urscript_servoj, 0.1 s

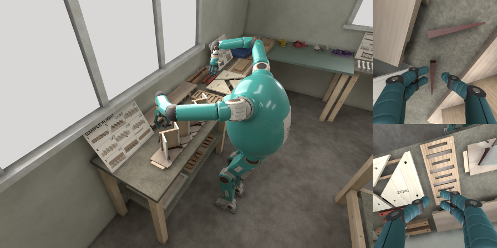R joints 101 92 -88 102 104 -82 -49, 451 -397 239, 0 0 -100, 19 98 0, 20, tips 0 -19 145, 12 18 147, -12 18 146. L joints 85 45 -78 70 -97 84 -114, 559 218 69, -6 12 -99, -92 -39 0, 25, tips 0 22 146, 12 -20 147, -12 -21 147. Torso joints 463. Base. Camera -183 1094 1064, 39 -65 -65, -86 -51 -1
servoj([1.7566, 1.6080, -1.5283, 1.7807, 1.8128, -1.4300, -0.8588]) # right
rq_move(215) # right
set_thumb([0.000, -0.019, 0.145]) # right
set_index([0.012, 0.018, 0.147]) # right
set_middle([-0.012, 0.018, 0.146]) # right
servoj([1.4879, 0.7919, -1.3574, 1.2261, -1.6847, 1.4637, -1.9840]) # left
rq_move(204) # left
set_thumb([0.000, 0.022, 0.146]) # left
set_index([0.012, -0.020, 0.147]) # left
set_middle([-0.012, -0.021, 0.147]) # left
set_torso([0.463])
set_base([0.000, 0.000, 0.0000])

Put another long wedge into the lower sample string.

rq_move(214) # right
servoj([1.4699, 0.7914, -1.3619, 1.2111, -1.6945, 1.4419, -1.9832]) # left
